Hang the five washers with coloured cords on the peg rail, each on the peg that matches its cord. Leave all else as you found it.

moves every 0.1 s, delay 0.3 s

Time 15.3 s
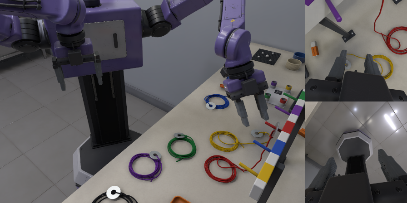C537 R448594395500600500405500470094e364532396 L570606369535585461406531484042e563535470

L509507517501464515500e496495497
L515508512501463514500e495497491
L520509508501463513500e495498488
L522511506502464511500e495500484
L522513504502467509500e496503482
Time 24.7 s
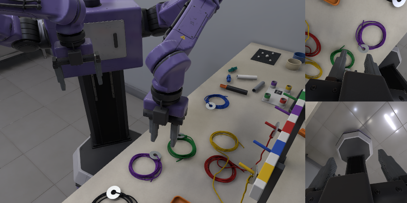C537 R448594395500600500405500470094e364532396 L507612356496600498406497534041e540539434

hold
hold
hold
hold
hold
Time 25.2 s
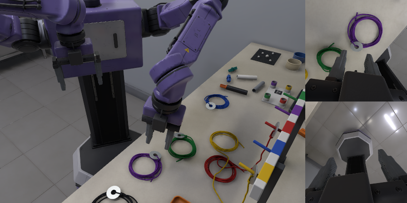C537 R448594395500600500405500470094e364532396 L504617359489599503405488530041e541543433

L500500500
hold
hold
hold
hold
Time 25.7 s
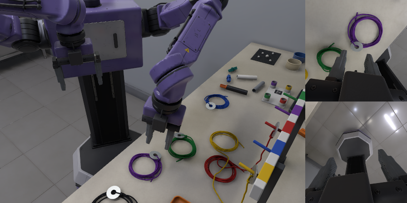C537 R448594395500600500405500470094e364532396 L504617359489599503405488530041e541543433

hold
hold
L499509500
L498518501
L496527501
